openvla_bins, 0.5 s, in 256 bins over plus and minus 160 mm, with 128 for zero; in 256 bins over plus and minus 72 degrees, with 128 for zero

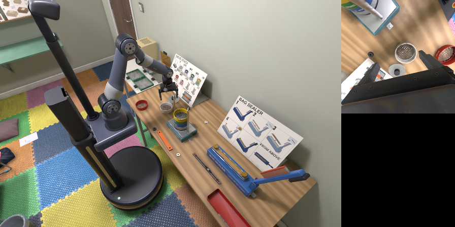R -13 -122 1351, 6 69 72, -99 15 -6, 110. Base. Camera 1051, -6 -69 -72

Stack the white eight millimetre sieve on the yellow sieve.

113 153 193 128 128 128 255 128 128 128
